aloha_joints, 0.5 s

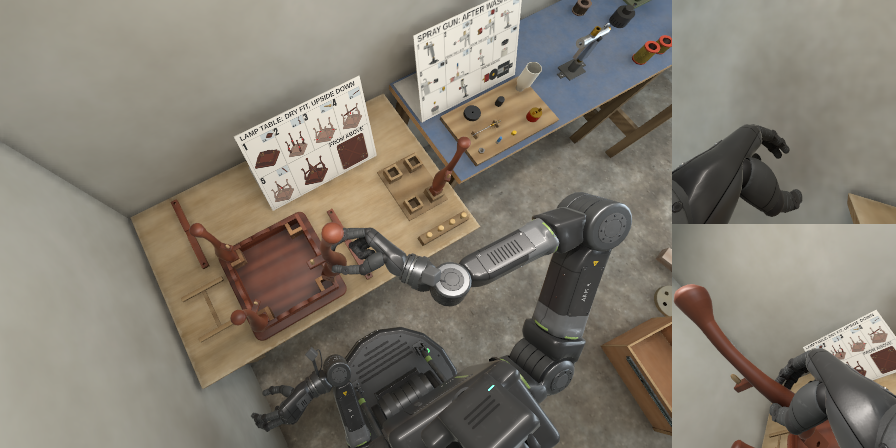R joints 139 35 -97 125 -132 52 -16, 444 63 468, 29 91 -29, 96 -28 7, 25, tips 16 26 124, 24 65 126, 6 66 125, -10 43 56, -22 42 51. L joints -12 2 -12 129 -97 -103 114, 264 397 82, 38 82 -43, 58 -57 -58, 54, tips 15 -12 125, 24 -81 126, 6 -82 126, -10 -40 66, -21 -39 60. Torso joints 216. Base. Camera 302 144 1181, 27 -15 -95, -50 -87 0
[-0.218, 0.041, -0.204, 2.245, -1.690, -1.799, 1.989, 0.56, 0.015, -0.012, 0.125, 0.024, -0.081, 0.126, 0.006, -0.082, 0.126, -0.010, -0.040, 0.066, -0.021, -0.039, 0.060, 2.424, 0.604, -1.697, 2.182, -2.297, 0.901, -0.277, 0.26, 0.016, 0.026, 0.124, 0.024, 0.065, 0.126, 0.006, 0.066, 0.125, -0.010, 0.043, 0.056, -0.022, 0.042, 0.051, 0.216, 0.000, 0.000, 0.000]

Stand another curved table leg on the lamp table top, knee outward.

[-0.217, 0.039, -0.208, 2.245, -1.696, -1.801, 1.987, 0.57, 0.015, -0.012, 0.125, 0.024, -0.081, 0.126, 0.006, -0.082, 0.126, -0.010, -0.040, 0.066, -0.021, -0.039, 0.060, 2.424, 0.612, -1.697, 2.185, -2.296, 0.897, -0.279, 0.11, 0.017, 0.046, 0.118, 0.022, 0.055, 0.122, 0.006, 0.056, 0.122, -0.011, 0.042, 0.056, -0.021, 0.041, 0.052, 0.216, -0.024, 0.083, -0.004]
